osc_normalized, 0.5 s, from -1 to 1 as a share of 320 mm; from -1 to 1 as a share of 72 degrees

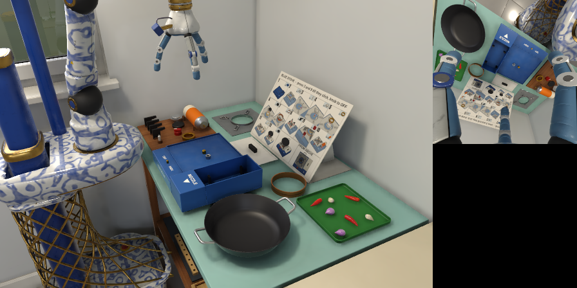R 333 -298 453, 0 0 -100, 0 100 0, 142, tips 0 -82 147, 71 41 147, -71 41 147. Base. Camera 54 -1198 738, 32 81 -50, 92 -39 -5

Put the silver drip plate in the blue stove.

[0.162, 0.195, -0.172, 0.000, 0.002, -0.171, -0.65, 0.000, 0.047, 0.010, -0.057, -0.032, 0.014, 0.058, -0.032, 0.014, 0.000, 0.000, 0.001]
